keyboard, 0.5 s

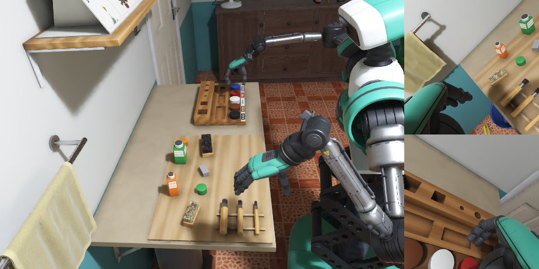R 112 730 1457, 0 100 -1, -93 0 36, 60, tips 15 9 125, 24 85 125, 6 85 126, -10 40 66, -21 39 60. L 108 594 588, 0 100 0, 96 0 -28, 96, tips 15 12 123, 21 -101 126, 4 -106 126, -12 -107 122, -28 -102 103. Base. Camera 857, -5 58 81, 100 8 0

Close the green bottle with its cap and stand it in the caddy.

R> a19 r28 s64 x1 L> little 0 -1 -1
